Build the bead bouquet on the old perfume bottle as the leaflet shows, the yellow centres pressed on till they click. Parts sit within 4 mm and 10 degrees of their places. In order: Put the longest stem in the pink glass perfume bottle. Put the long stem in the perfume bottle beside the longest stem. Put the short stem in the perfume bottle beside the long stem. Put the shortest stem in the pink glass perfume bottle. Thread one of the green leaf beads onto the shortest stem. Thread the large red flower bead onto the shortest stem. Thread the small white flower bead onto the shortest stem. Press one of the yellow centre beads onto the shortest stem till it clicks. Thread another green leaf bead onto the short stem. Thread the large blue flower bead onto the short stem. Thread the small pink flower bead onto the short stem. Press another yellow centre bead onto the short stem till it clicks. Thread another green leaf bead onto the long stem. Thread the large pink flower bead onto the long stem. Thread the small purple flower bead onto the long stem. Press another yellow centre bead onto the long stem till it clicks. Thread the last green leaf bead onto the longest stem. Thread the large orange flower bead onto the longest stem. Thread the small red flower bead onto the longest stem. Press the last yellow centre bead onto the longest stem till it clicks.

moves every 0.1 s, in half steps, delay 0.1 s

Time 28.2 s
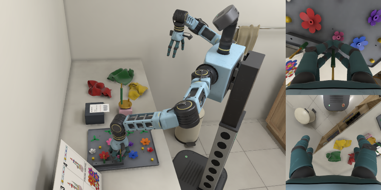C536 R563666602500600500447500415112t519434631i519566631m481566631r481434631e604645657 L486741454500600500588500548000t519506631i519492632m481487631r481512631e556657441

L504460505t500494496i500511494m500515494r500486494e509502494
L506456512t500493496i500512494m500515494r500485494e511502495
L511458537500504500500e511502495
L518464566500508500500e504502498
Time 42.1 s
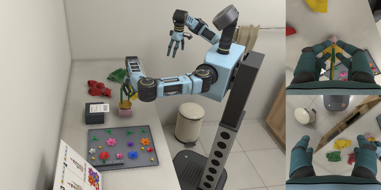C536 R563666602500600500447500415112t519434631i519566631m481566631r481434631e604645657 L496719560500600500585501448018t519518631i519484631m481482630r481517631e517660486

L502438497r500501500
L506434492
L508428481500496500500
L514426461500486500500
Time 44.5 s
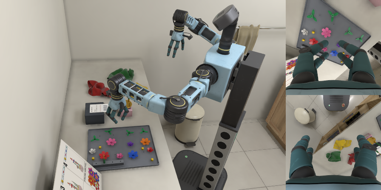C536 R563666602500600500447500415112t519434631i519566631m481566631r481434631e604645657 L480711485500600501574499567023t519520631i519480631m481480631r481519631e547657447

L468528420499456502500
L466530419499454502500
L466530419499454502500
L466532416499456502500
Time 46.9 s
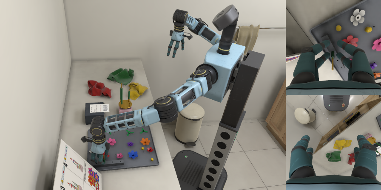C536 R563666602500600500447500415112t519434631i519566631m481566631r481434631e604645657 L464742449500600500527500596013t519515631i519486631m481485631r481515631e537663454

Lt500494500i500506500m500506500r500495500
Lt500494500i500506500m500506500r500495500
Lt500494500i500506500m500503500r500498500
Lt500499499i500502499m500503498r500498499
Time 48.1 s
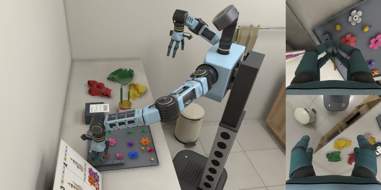C536 R563666602500600500447500415112t519434631i519566631m481566631r481434631e604645657 L464737449499600500527500596000t519506630i519495630m481490631r481511631e539661453

L525462551500486500500
L529470564500474500500
L527478563501464498500
L525484556501458498500
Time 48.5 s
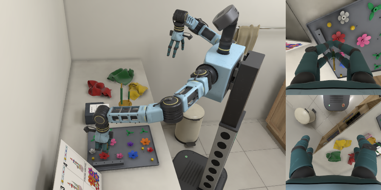C536 R564666602500600500447500415112t519434631i519566631m481566631r481434631e604645657 L468731459499600500514500599000t519506630i519495630m481490631r481511631e543659449

L524488550501454498500
L522488549501454498500
L523488547501454498500
L523486547500454500500
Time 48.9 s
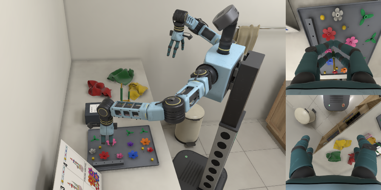C536 R563666602500600500447500415112t519434631i519566631m481566631r481434631e604645657 L472729468500600500485500599000t519506630i519495630m481490631r481511631e544658448

L523486547500454500500
L520488548502454501500
L521488546503454499500
L521488546501454498500
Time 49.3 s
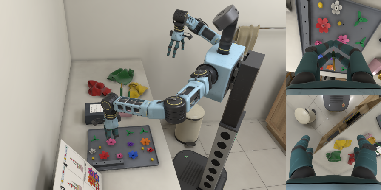C536 R563666602500600500447500415112t519434631i519566631m481566631r481434631e604645657 L475727476499600500457500590000t519506630i519495630m481490631r481511631e545658447

L521488546501456498500
L522488549500456500500
L522488549500454500500
L523488547500454500500
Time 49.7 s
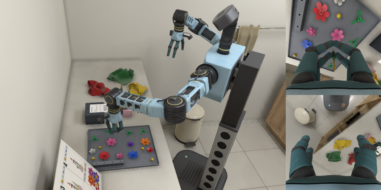C536 R563666602500600500447500415112t519434631i519566631m481566631r481434631e604645657 L479725485499600500434500575000t519506630i519495630m481490631r481511631e545658448

L521488546501454498500
L521488546501454498500
L520488548500454500500
L521488546500454500500
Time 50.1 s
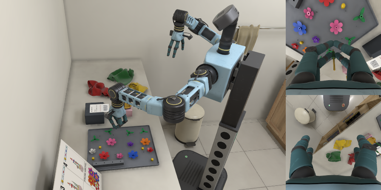C536 R563666602500600500447500415112t519434631i519566631m481566631r481434631e604645657 L482723493500600500415500553000t519506630i519495630m481490631r481511631e544658449

L523490547500454500500
L523490547501454498500
L522488549501454498500
L520488548500454500500
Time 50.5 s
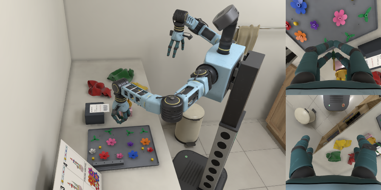C536 R563666602500600500447500415112t519434631i519566631m481566631r481434631e604645657 L486722502500600500403500526000t519506630i519495630m481490631r481511631e542658450

L520488548500456500500
L521490546500454500500
L521490546502454501500
L521490546500454500500
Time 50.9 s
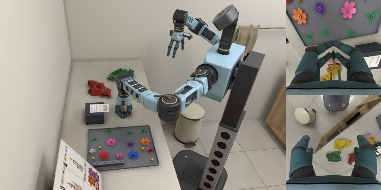C536 R563666602500600500447500415112t519434631i519566631m481566631r481434631e604645657 L489720511500600500400500497000t519506630i519495630m481490631r481511631e539659452

L522490549500456500500
L522490549501454498500
Re500502500 L520490548501454498500e478498521
L520490548500454500500
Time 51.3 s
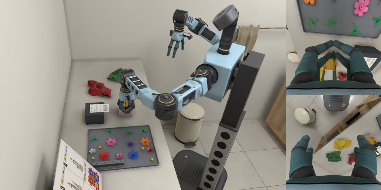C536 R563666602500600500447500415112t519434631i519566631m481566631r481434631e604645657 L492718519500600500405500469000t519506630i519495630m481490631r481511631e535660456

L519490550500454500500
L519492550500454500500
L520494552502456501500
L520496560502460501500
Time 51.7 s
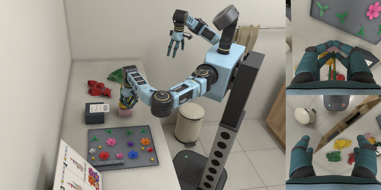C536 R563666602500600500447500415112t519434631i519566631m481566631r481434631e604645657 L495717528500600500417500443000t519506630i519495630m481490631r481511631e531660460

L521498568500466500500
L519500564501476498500
L514502551
L508502530
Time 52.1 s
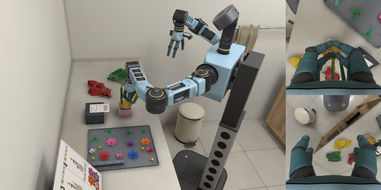C536 R563666602500600500447500415112t519434631i519566631m481566631r481434631e604645657 L498717539500600500428500431000t519506630i519495630m481490631r481511631e526662468

hold
L505500503
hold
hold
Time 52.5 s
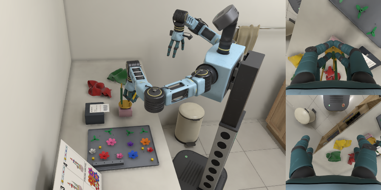C536 R563666602500600500447500415112t519434631i519566631m481566631r481434631e604645657 L499718541500600501428501431000t519506630i519495630m481490631r481511631e525662469

hold
L502500501499500502500
L504502501496500502500
L506506502
L505506503495500504500
L505508503
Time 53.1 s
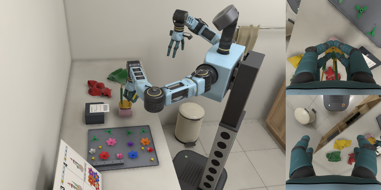C536 R563666602500600500447500415112t519434631i519566631m481566631r481434631e604645657 L499719541499600499428499431000t519506630i519495630m481490631r481511631e525663470

L503510502
L504512501
L503512499
L503512499
